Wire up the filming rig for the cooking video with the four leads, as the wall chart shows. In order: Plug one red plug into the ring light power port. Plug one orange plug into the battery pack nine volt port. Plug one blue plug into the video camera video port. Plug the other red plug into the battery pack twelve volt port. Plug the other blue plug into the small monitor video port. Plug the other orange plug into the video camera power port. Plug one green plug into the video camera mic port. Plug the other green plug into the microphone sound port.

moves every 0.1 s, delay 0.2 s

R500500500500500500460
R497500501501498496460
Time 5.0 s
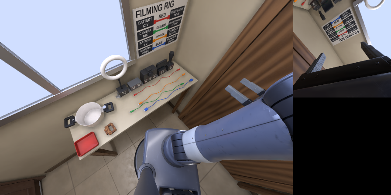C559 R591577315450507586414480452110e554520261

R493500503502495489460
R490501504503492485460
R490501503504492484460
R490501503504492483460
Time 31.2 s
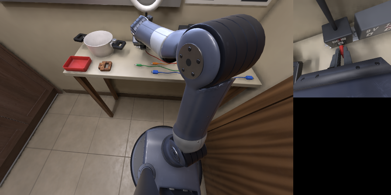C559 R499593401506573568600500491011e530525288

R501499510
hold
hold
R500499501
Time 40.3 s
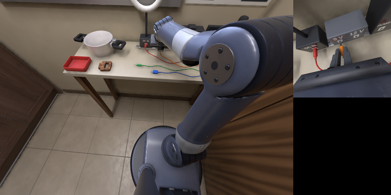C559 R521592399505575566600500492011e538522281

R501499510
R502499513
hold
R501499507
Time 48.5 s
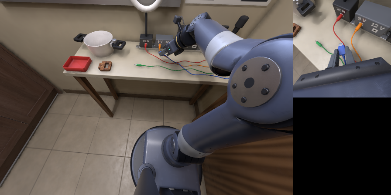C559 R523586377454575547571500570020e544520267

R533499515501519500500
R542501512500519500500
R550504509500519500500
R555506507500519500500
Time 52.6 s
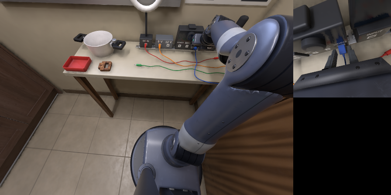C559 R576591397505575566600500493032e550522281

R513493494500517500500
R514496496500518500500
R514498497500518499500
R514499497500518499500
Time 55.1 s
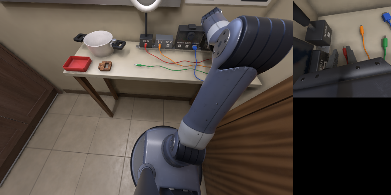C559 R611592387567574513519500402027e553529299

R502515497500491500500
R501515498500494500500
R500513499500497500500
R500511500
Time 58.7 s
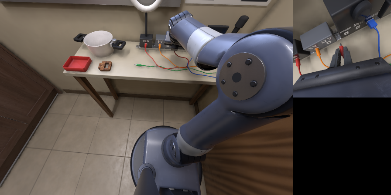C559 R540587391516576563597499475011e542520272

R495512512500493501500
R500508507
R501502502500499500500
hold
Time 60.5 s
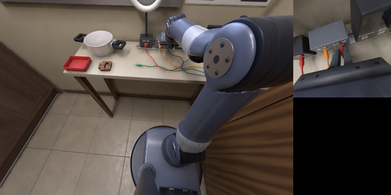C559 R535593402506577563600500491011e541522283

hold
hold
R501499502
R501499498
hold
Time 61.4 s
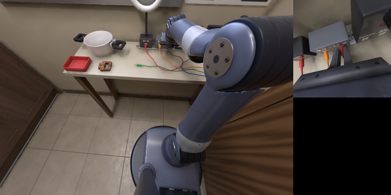C559 R535593402506576564600500491011e541522283

hold
hold
hold
R500500500
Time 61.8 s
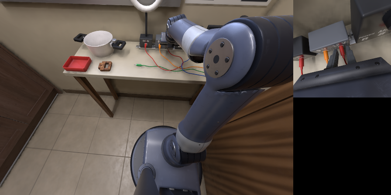C559 R535593402506576564600500491024e541522283

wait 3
R500491493
R503484485500501500511
R516485480500507500500
R530489478500513500500
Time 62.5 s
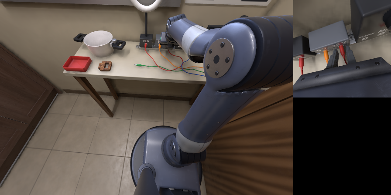C559 R535593402506577564600500491024e541522282

R539493477500516500500
R543496477500518500500
R543497478500519499500
R544497478500520499500
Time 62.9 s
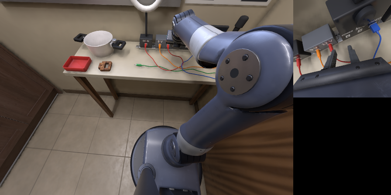C559 R546586392516576563597500475035e542520273

R544497478500520499500
R544497477500519499500
R543498476500519499500
R543499476500519500500
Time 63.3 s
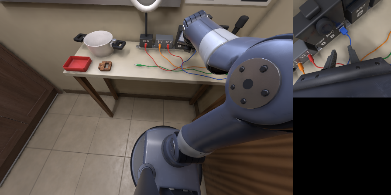C559 R565585383534576556586500448035e544520267

R543500477500519500500
R543500477500519499500
R543500477500520499500
R542501477500520499500
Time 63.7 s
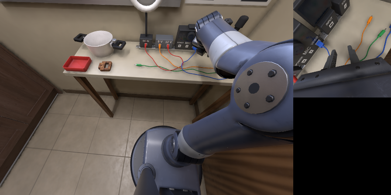C559 R584585373548576544568500426035e544519265

R541501477500519499500
R541501476500519499500
R542503476500519500500
R542505476500519500500
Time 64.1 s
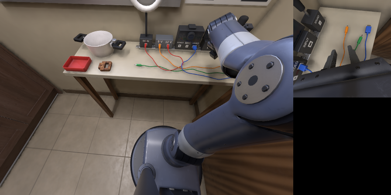C559 R600585364559575531547500412035e545520266

R540509476500518499500
R539512477500517499500
R531512482500514499500
R522510487500510500500
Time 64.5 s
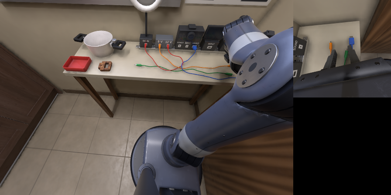C559 R621587352566575511517500401035e548520271

R510505493500505500500
hold
hold
hold
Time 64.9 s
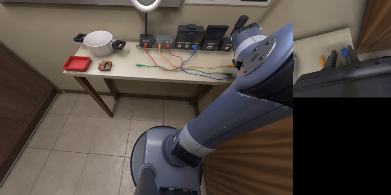C559 R631592347566575501501500400035e552521275

hold
hold
R500500501
hold
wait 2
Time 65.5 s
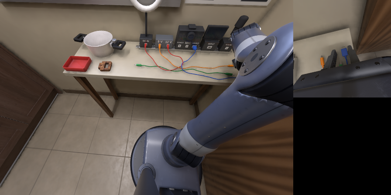C559 R631592347567574501501500400035e552521275

R501507499500500500497
R501514498
R501517498
R501515499
R500514499
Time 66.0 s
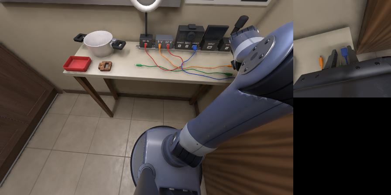C559 R631595347567575501501500400032e552521276

R500512499
R500506500
R500502500
hold
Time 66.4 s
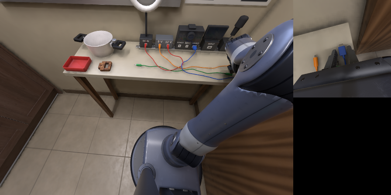C559 R631601346567574501501500400032e554522278

R500500499500500500468
hold
hold
hold
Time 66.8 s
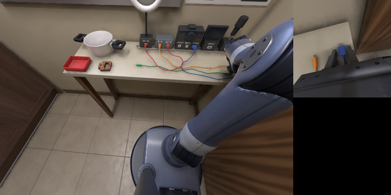C559 R631602346567574501501500400032e554522278

hold
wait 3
R500490501500497500500
R499481503500492500500
R495481507500488500500
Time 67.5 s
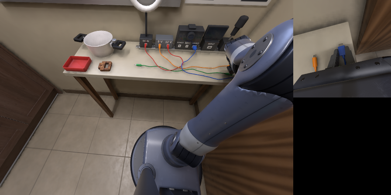C559 R631601346567574501502500400020e554522278

R491486512500484499500
R488491515501482499500
R487495516501483500500
R486497516500483500500
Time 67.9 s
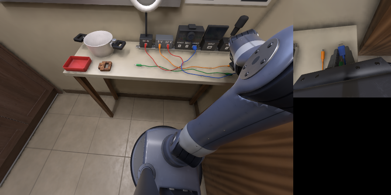C559 R628594350566574514522500402020e551521273

R486497516500482500500
R486496517500482500500
R486497518500482500500
R486497518501482500500
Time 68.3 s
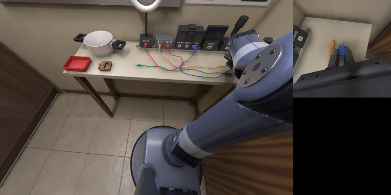C559 R622593358560574531547500412020e548520269

R486497518501482500500
R486498519500482501500
R486499520500483500500
R485499521500482500500
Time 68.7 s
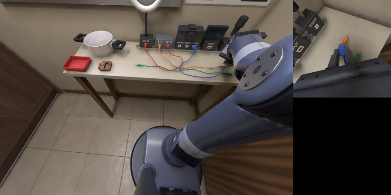C559 R616592365551574545566500425020e548520268

R485499521500482500500
R485500522500482500500
R485501522500482500500
R485500522500482500500
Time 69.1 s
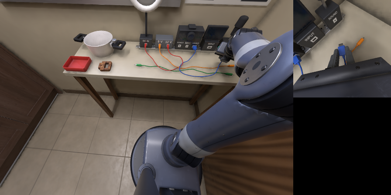C559 R609591375535574557585500448020e549520270

R486500521501482500500
R486500521501482500500
R487501522500483500500
R491502521500485500500
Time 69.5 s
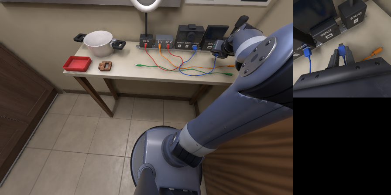C559 R603592383521574564595500470020e552521275

R496504518500488500500
R500502510
R500500503500498500500
hold
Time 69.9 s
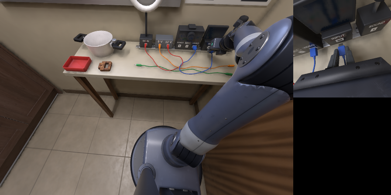C559 R599593393505574567600500493020e556523282

hold
hold
hold
R500500499
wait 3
R501498503499500501500
R501497506499499501500
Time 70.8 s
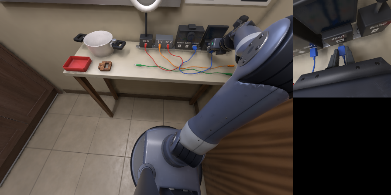C559 R599593393505574567600500494020e556523283

R501499508499499500500
R501500509
R501500510
R501499512
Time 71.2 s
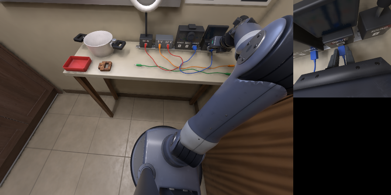C559 R599593396504575566600500494020e557524285

R501499511
hold
hold
R500499502
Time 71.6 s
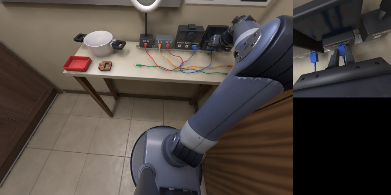C559 R600593398504576565600500494020e558525288

R500499498
hold
hold
R499498498
hold
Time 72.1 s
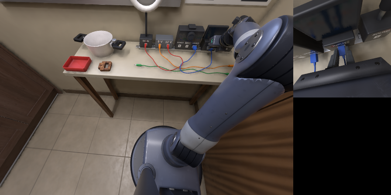C559 R600593398504575566600500494020e558525287

R499498498500500500512
R500498499
hold
R500500500
hold
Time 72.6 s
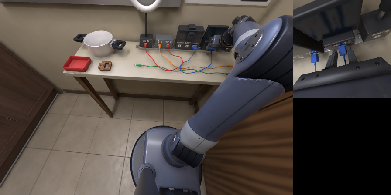C559 R599593398504575566600500494032e558525287

hold
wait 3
R500492493
R501485487500502500495
R504485485501508500500
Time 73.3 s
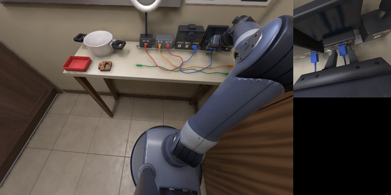C559 R599593397504575566600500494032e558525287

R507490487501514500500
R509493490500517500500
R510496492499518500500
R510497492500519500500
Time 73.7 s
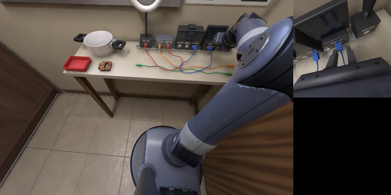C559 R602587392514575565598500479027e555523281

R510498492500518500500
R510498492500518500500
R510498492500519500500
R509499492500518500500
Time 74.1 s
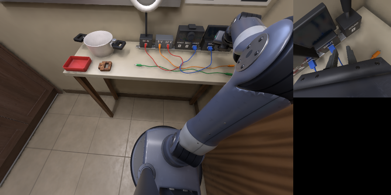C559 R606586388531575558588500453027e553522279

R510499492500518500500
R510500492500518500500
R510500491500519500500
R509500491500519499500
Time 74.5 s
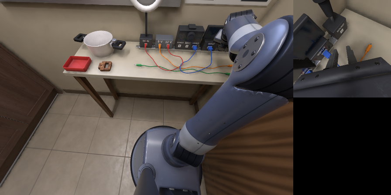C559 R610586386544575549575500433027e552522280

R509500491500518499500
R510501491501518500500
R510502490500518500500
R510503489500518500500
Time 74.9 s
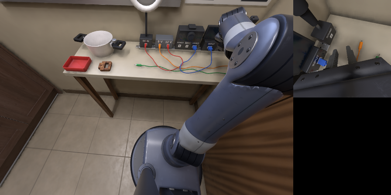C559 R615586381558574533550500414027e552523283

R512503488500518500500
R515507485500518500500
R518510482500518500500
R518511482500515499500
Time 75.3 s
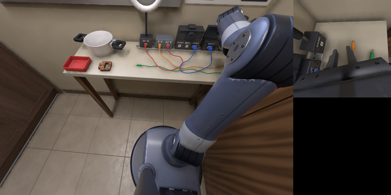C559 R620587377565574517525500403027e553524288

R515508486500511499500
R509505491500506500500
hold
hold
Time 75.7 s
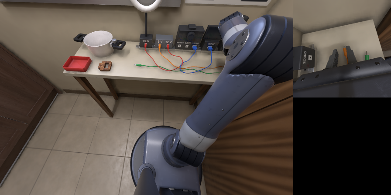C559 R626591370567574504506500400027e556526291

R499499500500500500500
R500500500500500500497
R500507499
R500514498500501500500
R500516499
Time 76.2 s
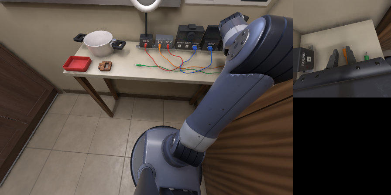C559 R627592370567574503504500400024e556526291

R500515499
R499514499
R499512499
R500507500
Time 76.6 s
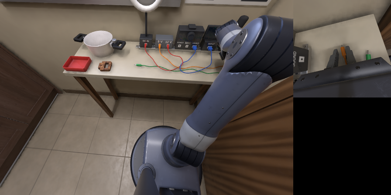C559 R627599369567574502503500400024e557527293

hold
hold
R500499499500500500476
hold
hold
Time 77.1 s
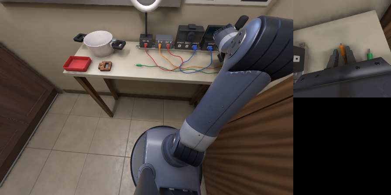C559 R627602369567574502503500400024e557527294

hold
hold
hold
hold
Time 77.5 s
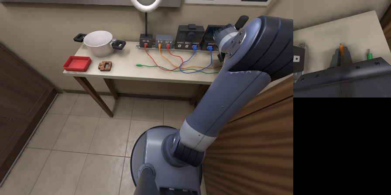C559 R627602369567574502503500400011e557527294

hold
R499490500500496500500
R497480501500492500500
R488478503500488500500
R477482506500485500500
R470485507500483500500
R467488507500482500500
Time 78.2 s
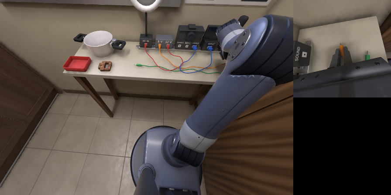C559 R626596370567574508511500401011e555525289

R465490507500482500500
R465490507500482501500
R465490508500482501500
R465492508500482501500
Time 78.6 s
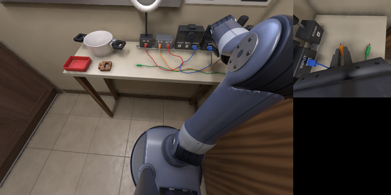C559 R613590373563573524537499407011e550522280

R465493509500482500500
R465495509500482500500
R464496510500482501500
R465498511500482501500
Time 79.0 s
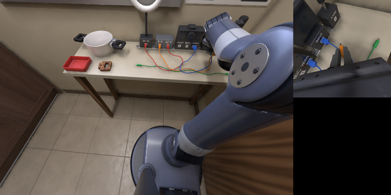C559 R595586377553574542563499422011e546520272

R465500513500482501500
R464502513500482500500
R464503513500482500500
R465503513500482501500
